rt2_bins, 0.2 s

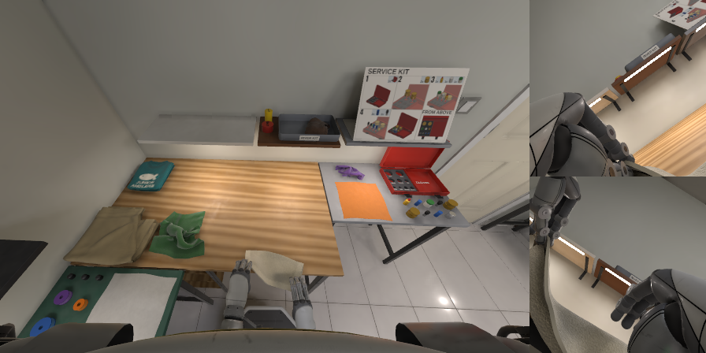R 273 -116 7, 88 8 -47, 47 4 88, 56, tips 13 15 134, 25 87 135, 7 87 135, -11 87 131. L 334 67 88, 77 -7 -64, -64 5 -77, 0, tips 17 -42 134, 26 -54 136, 6 -52 136, -11 -51 132. Base. Head 0 48. Camera 130 0 837, 67 0 -74, 0 -100 0

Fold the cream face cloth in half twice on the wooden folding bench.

0 126 129 133 127 133 130 117 128 128 128 128 128 128 128 128 128 128 128 128 128 128 128 128 128 128 255 128 128 128 128 128 128 128 128 128 128 128 128 128 128 128 128 128
